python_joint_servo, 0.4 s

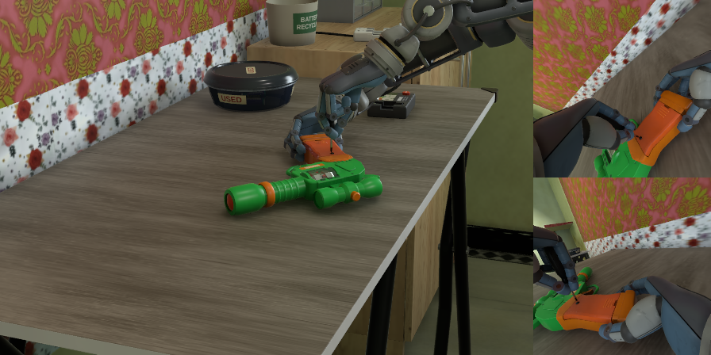R joints 32 80 31 45 42 67 -40, 860 -170 22, -26 85 -45, 96 29 0, 43, tips 13 10 105, 20 65 105, 5 65 106, -9 36 47. L joints -65 71 -73 79 52 34 23, 826 -111 74, 15 4 -99, -91 -37 -15, 0, tips 12 -37 103, 19 -43 105, 5 -41 104, -8 -36 47. Torso joints 397. Camera 664 1171 446, 19 -93 -33, -98 -20 -2
right.servo_j([0.552, 1.392, 0.543, 0.783, 0.741, 1.165, -0.689])
right.gripper.move(0.043)
right.move_thumb(0.013, 0.010, 0.105)
right.move_index(0.020, 0.065, 0.105)
right.move_middle(0.005, 0.065, 0.106)
right.move_ring(-0.009, 0.036, 0.047)
left.servo_j([-1.134, 1.235, -1.279, 1.381, 0.906, 0.590, 0.401])
left.gripper.move(0.000)
left.move_thumb(0.012, -0.037, 0.103)
left.move_index(0.019, -0.043, 0.105)
left.move_middle(0.005, -0.041, 0.104)
left.move_ring(-0.008, -0.036, 0.047)
torso.move(0.397)

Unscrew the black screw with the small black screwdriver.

right.servo_j([0.554, 1.393, 0.543, 0.785, 0.742, 1.162, -0.692])
right.gripper.move(0.028)
right.move_thumb(0.014, 0.026, 0.103)
right.move_index(0.019, 0.057, 0.104)
right.move_middle(0.004, 0.056, 0.104)
left.servo_j([-1.003, 0.977, -0.939, 1.501, 0.980, 0.309, -0.132])
left.move_thumb(0.013, -0.042, 0.102)
left.move_index(0.018, -0.039, 0.104)
left.move_middle(0.005, -0.039, 0.103)
left.move_ring(-0.008, -0.035, 0.048)
